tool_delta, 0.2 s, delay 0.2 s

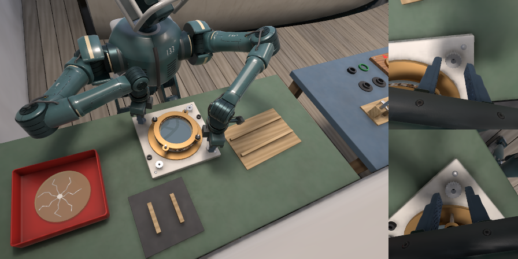R -123 743 519, -1 100 1, 8 -1 100, 38. L 148 744 412, 0 100 -1, 8 -1 -100, 38. Base. Camera 1652, 10 84 53, 99 -11 0

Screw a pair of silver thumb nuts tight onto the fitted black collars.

R499499526500500500500 L499500526 B500500500
